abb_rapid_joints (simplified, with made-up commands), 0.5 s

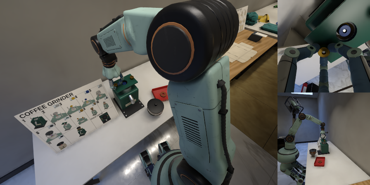R joints -19 18 90 -4 62 169, 467 162 993, 0 0 -100, -84 -54 0, 19, tips 0 -17 146, 15 9 146, -15 9 146. Torso joints 213. Base. Head -22 53. Camera 44 182 1453, 55 -22 -80, -37 -93 0
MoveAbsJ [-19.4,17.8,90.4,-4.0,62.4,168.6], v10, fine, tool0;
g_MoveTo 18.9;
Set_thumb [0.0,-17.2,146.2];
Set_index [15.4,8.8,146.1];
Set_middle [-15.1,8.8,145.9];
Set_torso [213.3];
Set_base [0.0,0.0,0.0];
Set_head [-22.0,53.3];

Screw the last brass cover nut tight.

MoveAbsJ [-19.4,17.7,90.4,-4.0,62.4,163.3], v10, fine, tool0;
g_MoveTo 28.3;
Set_thumb [0.0,-23.3,146.6];
Set_index [20.2,11.5,146.6];
Set_middle [-20.0,12.3,146.5];
Set_base [-0.1,-0.1,0.0];
